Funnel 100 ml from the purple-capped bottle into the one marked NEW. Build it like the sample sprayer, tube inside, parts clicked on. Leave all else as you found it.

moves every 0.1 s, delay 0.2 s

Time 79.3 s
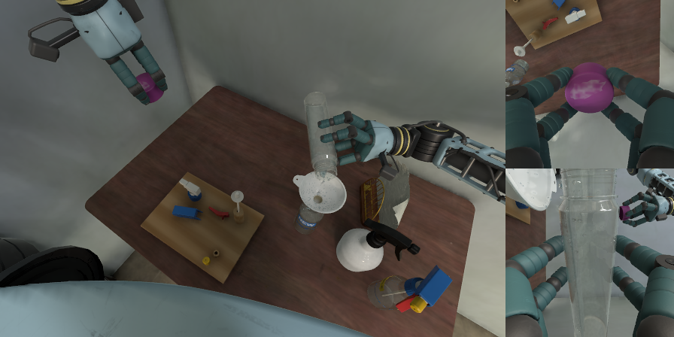C558 R535599326400500500500400502041t519471630i519528631m481528630r481472631e612570258 L455568332514598510441500580029t519522630i519477630m481483630r481517630e387542287 E514558

R500501499495500500500 Li505546465m506540474r506460473
R500501499496500500500 Li505546465m506540474r506460473
R500501499 Li505546464m506540474r506460472
Li505546464m506540474r506460472
R500500499 Li505546465m506540474r506460473
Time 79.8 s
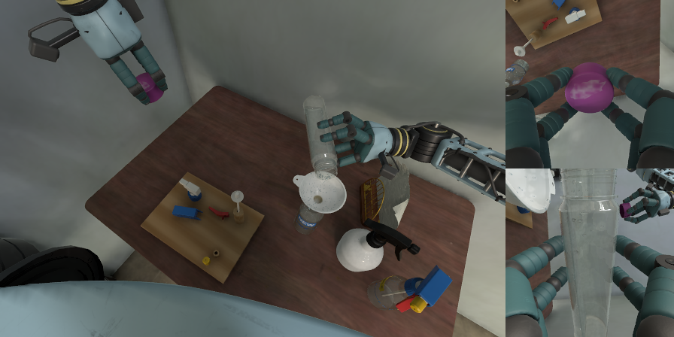C558 R535600326400499500501400509041t519471630i519528631m481528630r481472631e611570258 L455568332514598510441500580029t519522630i519477630m481483630r481517630e387542287 E514558

Li505546465m506540474r506460473
Li505546465m506540474r506460473
Li505546464m506540474r506460472
Li505546464m506540474r506460472
Li505546465m506540474r506460473
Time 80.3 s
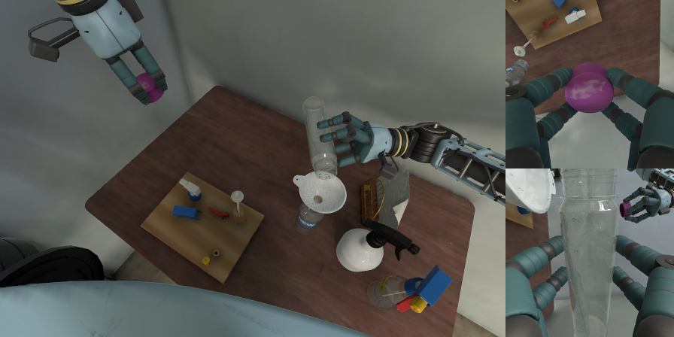C558 R535600326400499500501400510041t519471630i519528631m481528630r481472631e611570258 L455568332514598510441500580029t519522630i519477630m481483630r481517630e387542287 E514558

Li505546465m506540474r506460473
Li505546465m507540474r506460473
Li505546464m507540474r506460472
Li505546464m507540474r506460472
Li505546465m507540474r506460473
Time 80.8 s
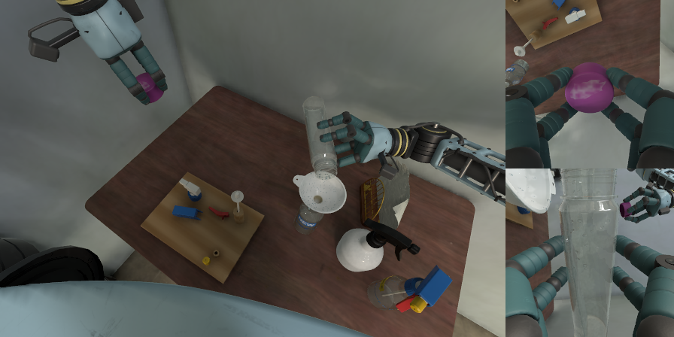C558 R535600326400499500501400510041t519471630i519528631m481528630r481472631e611570258 L455568332514598510441500580029t519522630i519477630m481483630r481517630e387542287 E514558

Li505546465m507540474r506460473
Li505546465m507540474r506460473
Li505546464m507540474r506460472
Li505546464m507540474r506460472
Li505546465m507540474r506460473
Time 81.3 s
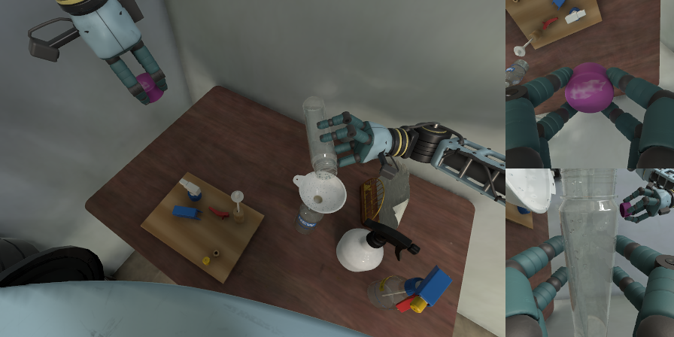C558 R535600326400499500501400510041t519471630i519528631m481528630r481472631e611570258 L455568332514598510441500580029t519522630i519477630m481483630r481517630e387542287 E514558

Li506546465m507540474r506460473
Li506546465m507540474r506460473
Li506546464m507540474r507460472
Li506546464m507540474r507460472
Li506546465m507540474r507460473
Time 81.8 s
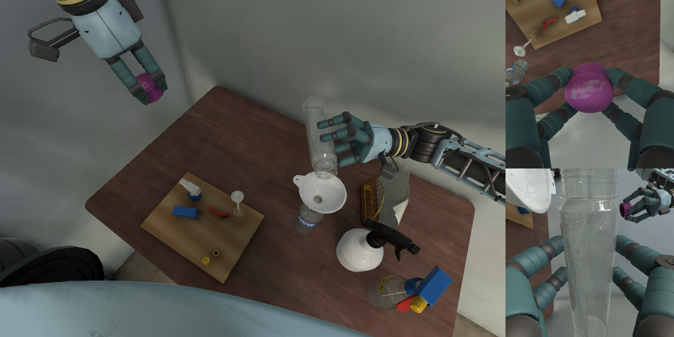C558 R535600326400499500501400510041t519471630i519528631m481528630r481472631e611570258 L455568332514598510441500580029t519522630i519477630m481483630r481517630e387542287 E514558

Li506546465m507540474r507460473
Li506546465m507540474r507460473
Lt498469485i506546464m507540474r507460472
Li506546464m507540474r507460472
Li506546465m507540474r507460473
